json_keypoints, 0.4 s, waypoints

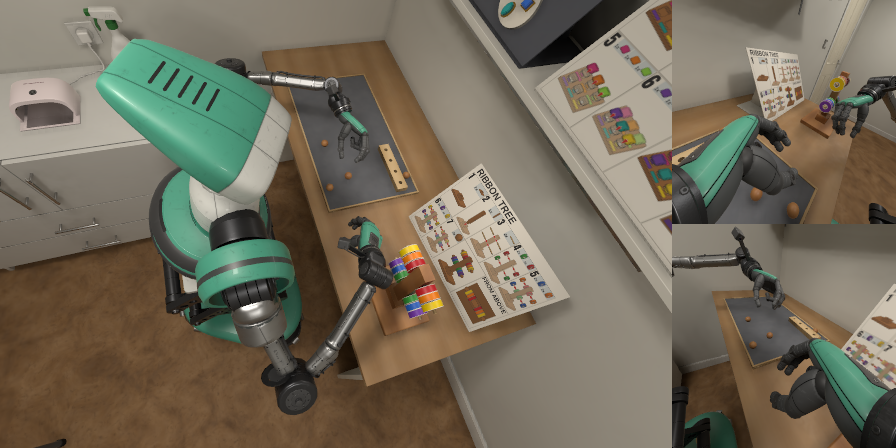R 356 -96 932, -26 46 -85, 72 67 15, 34, tips 15 23 124, 23 71 125, 6 71 125, -10 40 66, -22 39 59. L 432 143 963, -39 -69 -61, -83 55 -10, 34, tips 15 -22 124, 24 -72 125, 6 -71 125, -10 -40 66, -21 -39 59. Base. Camera 100 -411 1783, 24 37 -90, 95 -30 13
{"right": {"points": [387.0, -151.6, 1034.0, 337.0, -113.9, 928.2, 375.7, -77.9, 936.3], "thumb": [15.2, 22.8, 124.1], "index": [23.5, 71.3, 125.1], "middle": [6.5, 71.4, 124.9], "ring": [-9.9, 40.1, 66.1], "little": [-21.6, 38.7, 59.5]}, "left": {"points": [478.7, 226.2, 1036.7, 410.0, 158.2, 960.7, 454.8, 128.3, 966.1], "thumb": [15.3, -22.2, 124.0], "index": [23.6, -71.7, 125.2], "middle": [6.4, -71.0, 124.8], "ring": [-9.6, -40.1, 65.8], "little": [-21.4, -39.1, 59.5]}, "base": [0.0, 0.0, 0.000]}

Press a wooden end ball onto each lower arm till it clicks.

{"right": {"points": [384.7, 30.7, 1013.8, 357.4, 28.6, 894.1, 385.9, 72.7, 898.4], "thumb": [15.3, 22.7, 124.1], "index": [23.2, 71.1, 125.1], "middle": [6.3, 71.8, 124.8], "ring": [-9.9, 40.2, 66.3], "little": [-21.4, 38.6, 59.4]}, "left": {"points": [467.2, 315.1, 994.0, 402.8, 280.7, 894.9, 439.5, 240.9, 899.9], "thumb": [15.4, -21.9, 123.9], "index": [23.6, -71.8, 125.2], "middle": [6.2, -71.6, 125.4], "ring": [-9.7, -40.1, 65.9], "little": [-21.2, -39.1, 59.5]}}
